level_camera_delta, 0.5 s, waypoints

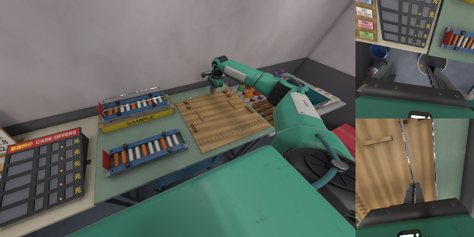R 247 533 695, 0 100 0, -36 0 93, 5. L -494 302 45, 0 100 0, 93 0 38, 110. Base. Head -22 50. Camera 1475, 0 77 64, 100 0 0

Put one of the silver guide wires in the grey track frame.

R477446473500500500496 L500500500 E500500
